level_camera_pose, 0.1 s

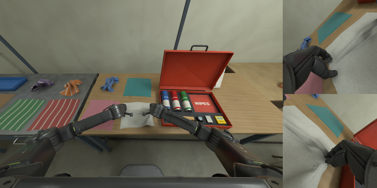R 77 629 367, 0 100 0, -2 0 100, 0, tips 12 34 104, 19 41 105, 4 41 105, -11 38 102, -24 40 92. L -125 622 357, 0 100 0, 2 0 -100, 34, tips 13 -16 105, 18 -63 105, 3 -62 105, -11 -63 103, -23 -65 92. Base. Head 0 49. Camera 642, 0 75 66, 100 0 0
R519657342500600500498500600000t500500500i500500500m500500500r500500500l500500500 L469655339500600500502500400034t500500500i500500500m500500500r500500500l500500500 B500500500 E500500

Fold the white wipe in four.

R519658342t506535479i496479488m501490494l500501500 L470655338500600499502499400036t500500499i500499500m500499500l500499500 E501500
